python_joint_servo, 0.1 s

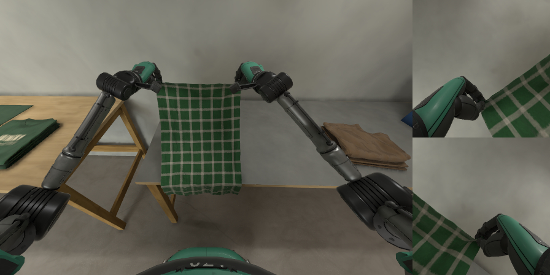R joints 47 32 -35 102 10 -49 38, 662 -134 337, 66 11 -74, 73 12 67, 0, tips 16 49 121, 24 56 126, 4 54 125, -12 49 122, -28 51 109. L joints 41 33 -23 101 21 -46 23, 666 194 335, 66 -12 -74, -73 13 -67, 0, tips 13 -48 121, 17 -57 125, 4 -55 124, -12 -52 122, -28 -54 109. Torso joints 319. Base. Head 0 42. Camera 107 0 577, 71 0 -71, 0 -100 0
right.servo_j([0.816, 0.562, -0.607, 1.784, 0.180, -0.862, 0.667])
right.gripper.move(0.000)
right.move_thumb(0.016, 0.049, 0.121)
right.move_index(0.024, 0.056, 0.126)
right.move_middle(0.004, 0.054, 0.125)
right.move_ring(-0.012, 0.049, 0.122)
right.move_little(-0.028, 0.051, 0.109)
left.servo_j([0.712, 0.579, -0.400, 1.766, 0.367, -0.804, 0.406])
left.gripper.move(0.000)
left.move_thumb(0.013, -0.048, 0.121)
left.move_index(0.017, -0.057, 0.125)
left.move_middle(0.004, -0.055, 0.124)
left.move_ring(-0.012, -0.052, 0.122)
left.move_little(-0.028, -0.054, 0.109)
torso.move(0.319)
base.move(0.000, 0.000, 0.000)
head.move(0.001, 0.733)

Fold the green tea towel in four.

right.servo_j([0.858, 0.543, -0.627, 1.713, 0.190, -0.831, 0.658])
right.move_thumb(0.020, 0.076, 0.105)
right.move_index(0.019, 0.034, 0.115)
right.move_middle(0.005, 0.045, 0.120)
right.move_little(-0.027, 0.051, 0.109)
left.servo_j([0.756, 0.555, -0.418, 1.693, 0.376, -0.779, 0.384])
left.move_thumb(0.020, -0.074, 0.105)
left.move_index(0.020, -0.037, 0.116)
left.move_middle(0.005, -0.048, 0.120)
head.move(-0.001, 0.733)
